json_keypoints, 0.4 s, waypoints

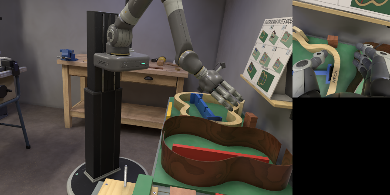R 679 185 1040, 59 54 -60, 71 -70 7, 82, tips 0 -54 176, 30 51 178, 0 51 178, -30 51 178. Base. Camera 1114 -776 1346, -68 66 -32, 68 73 7
{"arm": {"points": [608.2, 119.8, 1112.6, 642.4, 220.1, 1036.7, 715.1, 149.4, 1044.1], "thumb": [0.0, -54.0, 176.0], "index": [30.3, 51.0, 178.0], "middle": [0.0, 51.0, 178.0], "ring": [-30.3, 51.0, 178.0]}, "base": [0.0, 0.0, 0.000]}

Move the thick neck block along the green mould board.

{"arm": {"points": [627.9, 188.5, 1085.3, 654.2, 287.8, 1005.1, 730.9, 221.3, 1012.4], "thumb": [0.0, -54.2, 176.0], "index": [30.3, 51.4, 178.0], "middle": [0.0, 51.4, 178.0], "ring": [-30.3, 51.4, 178.0]}}
